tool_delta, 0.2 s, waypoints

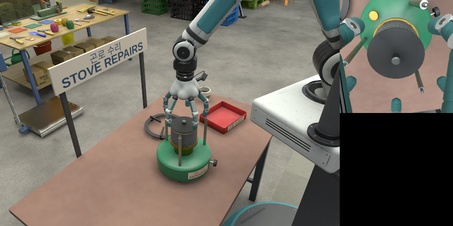R 45 571 827, 0 100 0, -20 0 -98, 132, tips 0 -74 147, 70 -23 146, 44 60 147, -43 60 147, -70 -23 147. Base. Camera 1476, -1 56 83, 100 2 0

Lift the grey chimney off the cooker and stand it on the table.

R500501520500500500487t500509500i492503500m496494500r504494499l507502499
